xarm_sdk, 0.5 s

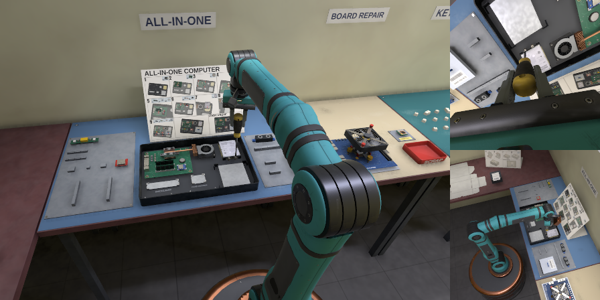R 553 85 185, 0 0 -100, 17 99 0, 31. Camera -293 213 786, 75 -8 -65, -7 -100 3
arm.set_servo_cartesian([553.5, 84.6, 184.6, -179.8, -0.1, 170.3])
arm.set_gripper_position(238)

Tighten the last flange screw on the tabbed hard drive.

arm.set_servo_cartesian([555.2, 79.1, 185.1, -180.3, 0.1, 243.9])
arm.set_gripper_position(165)
